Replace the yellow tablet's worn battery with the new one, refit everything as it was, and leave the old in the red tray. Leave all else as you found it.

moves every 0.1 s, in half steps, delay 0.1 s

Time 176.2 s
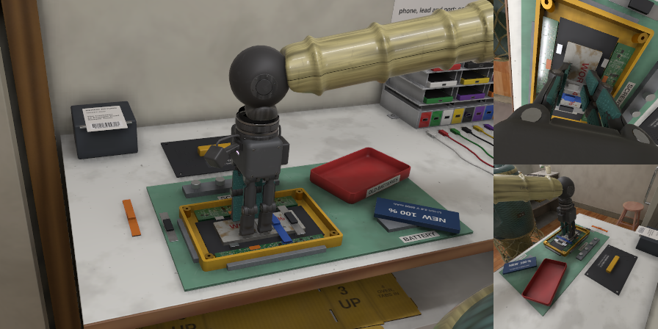C528 R510620427500600499467501594019e628540432

hold
hold
R500500500502500501492
hold
hold
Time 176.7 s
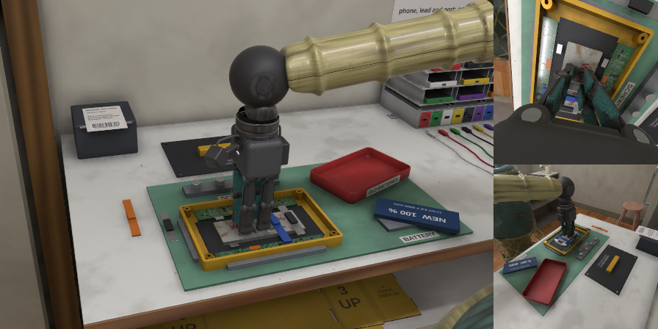C528 R510620427500600500467500594019e628539432

R500492500e497504501
R498486499
R498488499500500500500
hold
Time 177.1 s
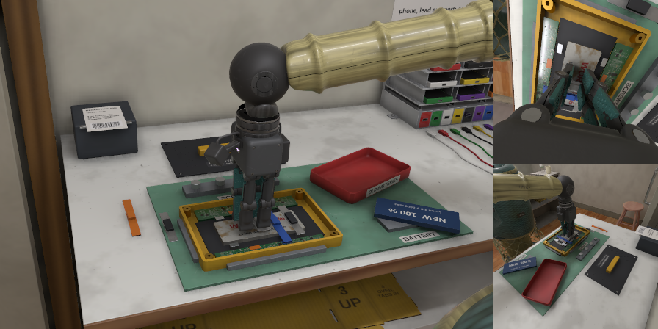C528 R510618427500600500467500594019e628539432

R500500500
hold
R498498499
R491488503
R480478508
